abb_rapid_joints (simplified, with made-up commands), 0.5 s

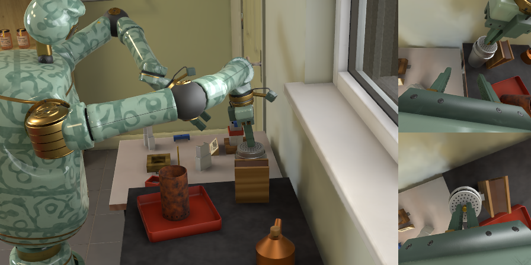R joints 109 8 -102 62 -117 97 -136, 630 -55 159, 15 -5 -99, -33 -94 0, 10. L joints 123 37 -118 126 -149 59 -114, 530 77 186, 62 -33 -71, -47 -88 0, 61. Torso joints 258. Base. Camera 90 -1549 885, 23 89 -40, 96 -27 -5
T_ROB_R: MoveAbsJ [108.7,7.7,-101.9,61.7,-116.8,97.2,-136.5], v10, fine, tool0;
T_ROB_R: g_MoveTo 10.5;
T_ROB_L: MoveAbsJ [122.9,36.9,-118.4,125.8,-148.5,59.2,-114.2], v10, fine, tool0;
T_ROB_L: g_MoveTo 61.0;
Set_torso [258.0];
Set_base [0.0,0.0,0.0];

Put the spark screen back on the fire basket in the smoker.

T_ROB_R: MoveAbsJ [108.2,7.9,-101.8,61.6,-116.7,96.7,-136.5], v10, fine, tool0;
T_ROB_R: g_MoveTo 31.5;
Set_base [0.0,-0.1,0.0];
